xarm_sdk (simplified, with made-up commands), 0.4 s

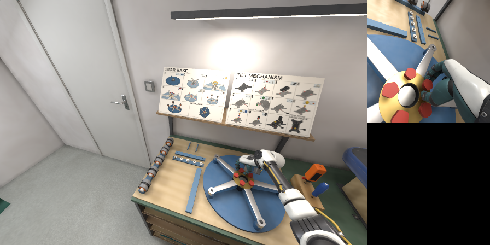R 466 -481 110, 0 0 -100, 91 42 0, 26, tips 15 26 124, 23 68 125, 6 67 126, -10 40 66, -21 39 59. Base. Head -13 35. Camera 77 -26 817, 80 -18 -58, -22 -98 0
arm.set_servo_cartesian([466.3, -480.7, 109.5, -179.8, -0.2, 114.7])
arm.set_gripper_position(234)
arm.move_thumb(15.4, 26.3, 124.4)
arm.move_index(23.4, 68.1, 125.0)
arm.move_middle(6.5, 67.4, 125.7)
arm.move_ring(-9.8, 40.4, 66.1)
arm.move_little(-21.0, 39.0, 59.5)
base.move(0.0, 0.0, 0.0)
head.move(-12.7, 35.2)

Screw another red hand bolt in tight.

arm.set_servo_cartesian([468.2, -479.2, 109.7, -180.2, -0.4, 132.0])
arm.set_gripper_position(58)
arm.move_thumb(16.4, 47.0, 118.5)
arm.move_index(22.5, 59.5, 123.2)
arm.move_middle(5.5, 56.2, 121.5)
arm.move_ring(-9.8, 40.4, 63.2)
arm.move_little(-20.9, 38.9, 57.5)
